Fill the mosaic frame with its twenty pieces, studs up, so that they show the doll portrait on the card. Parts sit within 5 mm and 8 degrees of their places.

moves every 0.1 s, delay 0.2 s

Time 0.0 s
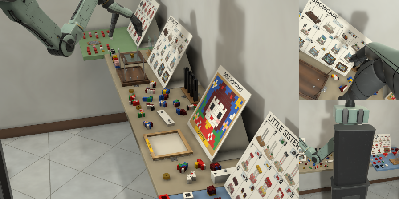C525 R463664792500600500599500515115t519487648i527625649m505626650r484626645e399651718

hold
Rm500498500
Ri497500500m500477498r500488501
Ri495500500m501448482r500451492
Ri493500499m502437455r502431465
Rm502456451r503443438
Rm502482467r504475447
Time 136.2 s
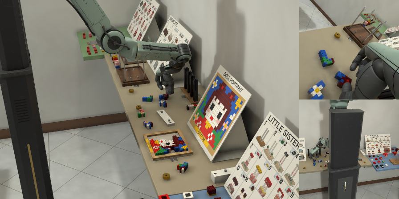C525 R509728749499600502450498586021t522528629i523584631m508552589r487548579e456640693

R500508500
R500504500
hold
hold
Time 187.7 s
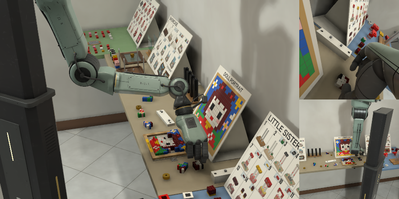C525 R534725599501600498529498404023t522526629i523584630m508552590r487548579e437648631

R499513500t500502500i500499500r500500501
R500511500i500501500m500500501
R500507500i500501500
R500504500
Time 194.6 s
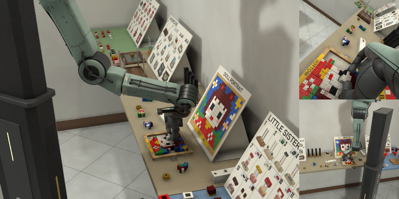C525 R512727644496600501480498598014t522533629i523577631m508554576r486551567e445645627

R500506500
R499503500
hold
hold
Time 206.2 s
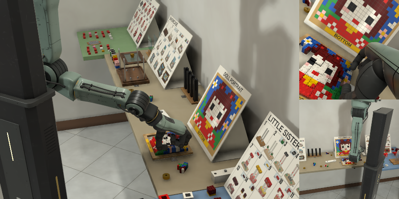C525 R513728621502600505598497519025t522526629i522586631m508553576r486551568e405651635

R499502500
R500503500
R500503500
R501502499
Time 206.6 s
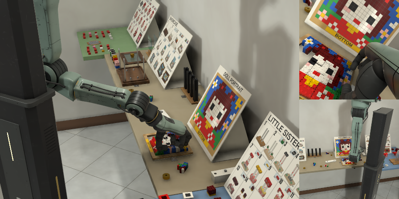C525 R513729621502600505598497519025t522526629i522586631m508553576r486551568e405651635

hold
hold
hold
hold
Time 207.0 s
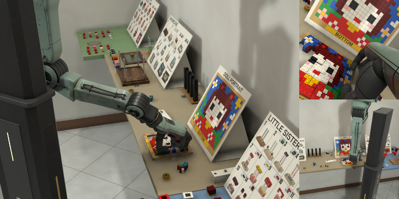C525 R514729621502600505598497519025t522526629i522586631m508553576r486551568e405651635

Rt500503499i500496499
Rt501500500i500499500
Rt500499500i500501500
hold
Rt499498500i500502500
Rt500498500i500503500m500499506r500498505
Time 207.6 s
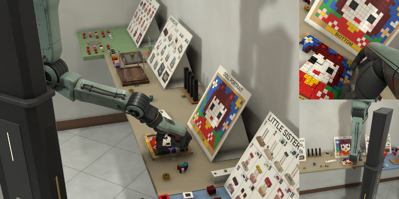C525 R514729621502600505598497519025t522525629i522586631m508553576r486551568e405651635

Rt500498500m500500507r500499506
Rm500500507r500499507
R500495500m500500507r500499507
R500486500m500500506
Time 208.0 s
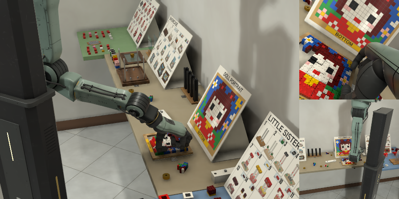C525 R514729621502600505598497519029t522523629i522589631m508553582r487549573e405651635

R500475502m500500504r500500503
R500466505
R500461513m500500501r500500501
R500458523
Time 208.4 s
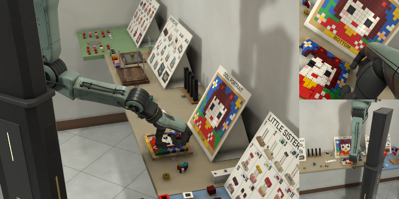C525 R514721622502600505598497519029t522523629i522590631m508553589r487549579e403651636

R502461534
R504468544
R506477549
R508484550501499501500
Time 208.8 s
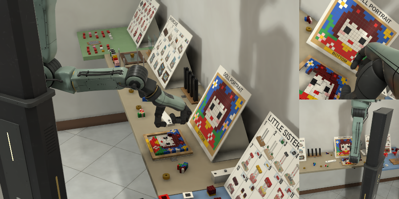C525 R514704634502600504598497519029t522523629i522590631m508553590r487548580e400650634

R510489551500499502500
R513492554500499503500
R516495556499499504500
R518497555499499504500
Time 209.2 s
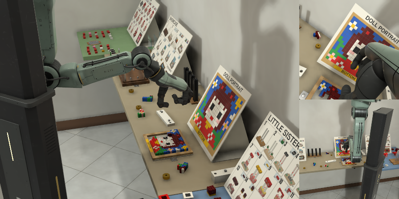C525 R519696659499600503598500520029t522523629i522590631m508553590r487548580e407651632

R521498554499499505500
R523500553498499505500
R525502552498500505500
R526507551499499505500
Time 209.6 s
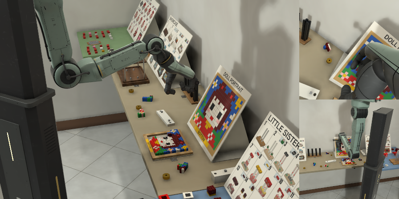C525 R529696683492600500598508521029t522523629i522590631m508553590r487548580e427650639

R526514546499499504500
R523522536499500503500
R519528527499500502500
R512531516
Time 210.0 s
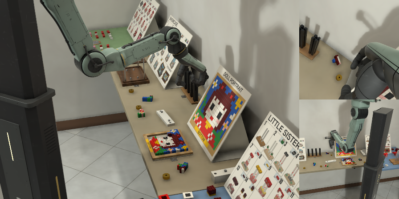C525 R540702703484599497596516521029t522523629i522590631m508553590r487548580e446643652

R506530508
R502526502
R501519499
R500511498
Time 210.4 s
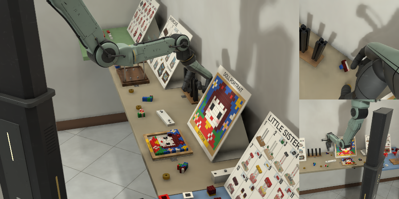C525 R543714708483598496596518521029t522523629i522590631m508553590r487548580e452640656

hold
hold
hold
Rt499498503i499502503
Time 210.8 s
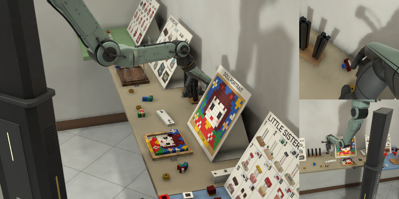C525 R544717708484599496596517521029t522523629i522590631m508553590r487548580e452640656

Rt496494509i498505508
Rt497492514i498505512
Rt499492514i499509515
Rt501491510i500507510
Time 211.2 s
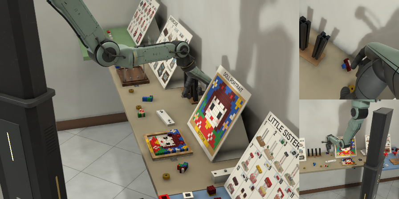C525 R544717708484599496596516521038t519517639i520595640m508553590r487548580e452640656

Rt503491505i500510505
Rt503489502i500511501
Rt502488500i500512500
Rt501488500i500511500
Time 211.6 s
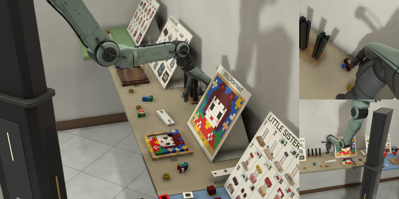C525 R544717708484599496596516521057t522505649i520609650m508553590r487548580e452640656

Rt497489499i500510499
Rt497491498i500508498
Rt498495499
hold
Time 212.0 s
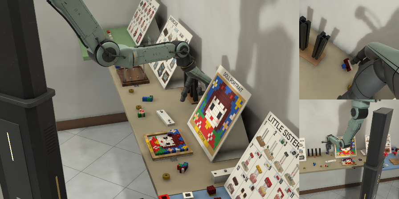C525 R544717708484599496596516521079t520490648i520623649m508553590r487548580e452640656

Rt500499500
hold
R500501500
R501506500
R501512501
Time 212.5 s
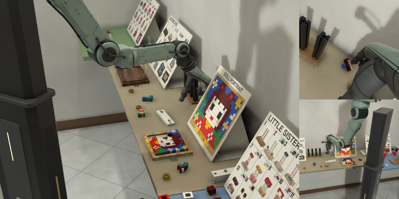C525 R544717708484599496596516521081t520487647i520622649m508553590r487548580e452640656

R501513501
R501511500
R500508500
R499506500
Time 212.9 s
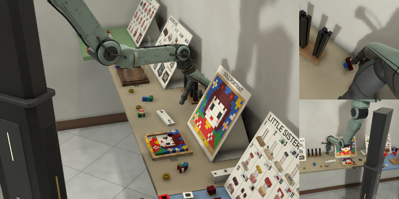C525 R544722708484599496596517521081t520487647i520622650m508553590r487548580e454639657

hold
Ri500504499
R497502500500500501500i500505498
R494501500
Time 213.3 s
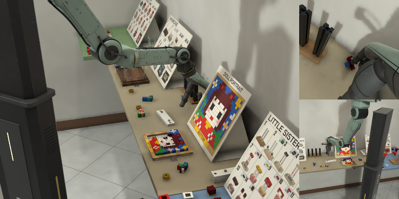C525 R544724708484599496596516521081t520487647i520622649m508553590r487548580e454639657

R488501500i501503499
R483501500i501500500
R478501500
R475501501i500497501
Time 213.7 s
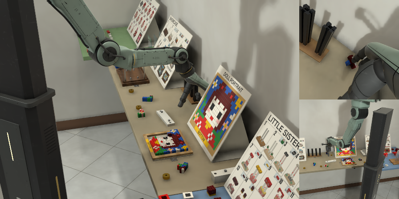C525 R540724708484599497596517521084t520487647i520628647m508553590r487548580e449641656

R474501501
R474501501i500497501
R477501501i500497501
R481501500
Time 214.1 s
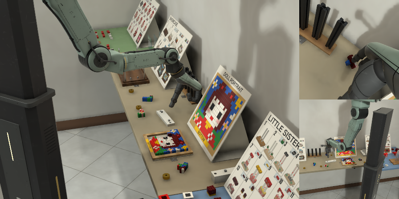C525 R530724709484599497596516521084t520487647i520627647m508553590r487548580e440645652

R486501500i500497501
R491501500
R495501500i500496501
R498500500i501495501
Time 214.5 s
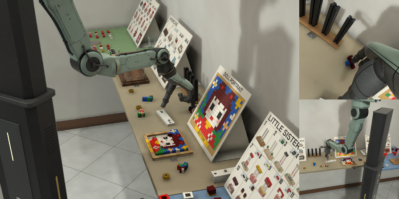C525 R522724709484599497596516521083t520487647i520626648m508553590r487548580e435647650

R499495500i501494502
R499490500i501494502
R500486501i500501500
R500486500i499505499
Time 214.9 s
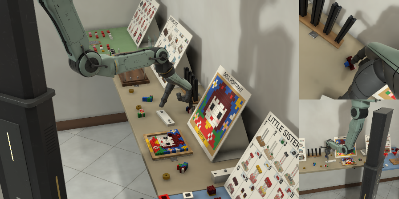C525 R521723709484599497596517521080t520487647i520620650m508553590r487548580e434647649

R501491500i499506498
hold
hold
R500500500
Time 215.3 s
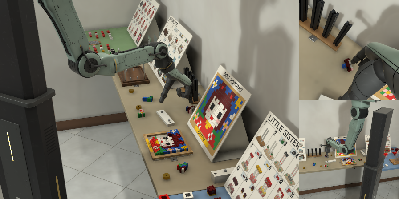C525 R521718709483599497596517521082t520487647i520623649m508553590r487548580e434647649

R500499500t500502501i499500500
R503497499500502499500t500505501i500497500
R507496498500505498500t500508501i500494500
R513502498501512497500t500510501i500491500
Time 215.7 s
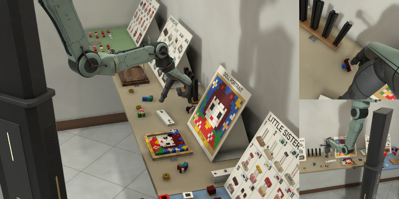C525 R522718709484599497597516520078t520489648i519618650m508553590r487548580e434647649

R518508499501520495500t500509500i500491499
R519509501500524493500t500506499i500490500
R518507504499525493500t500506499i500490495
R515506507498525493500t500508500i501490490
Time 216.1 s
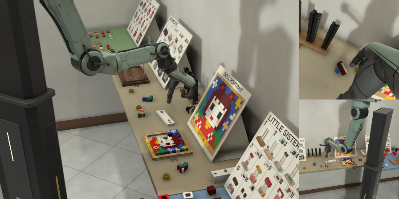C525 R529720708490600501599510493059t520501649i519606650m508553590r487548580e438645653

R512505509498525493500t500509499i502491485
R508507508498520494500t500509494i502492485
R504511506498513496500t501510486i502491491
R501509503499506498500t502511482i501496497
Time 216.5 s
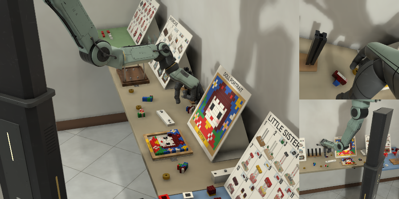C525 R536724712501600500590499456038t520514645i522590632m508553590r487548580e446640664

Rt501510487i500496500
Rt501507493i500497500
Rt500503498
R500501500
